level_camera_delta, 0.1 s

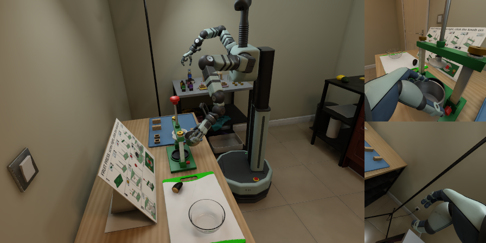R 12 376 1820, -6 99 -9, -99 -7 -11, 40, tips 12 13 104, 20 66 105, 6 66 105, -8 34 55. L 7 578 980, -78 62 11, 13 -1 99, 70, tips 13 3 105, 17 -74 108, 2 -84 105, -11 -82 103. Base. Camera 1529, -3 45 89, 100 7 0

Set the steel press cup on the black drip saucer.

R500499500500500500499t500500500i500500500m500501500r500500500 L504506461500498500485t498481502i499495499m502517499r501508501 B500500500
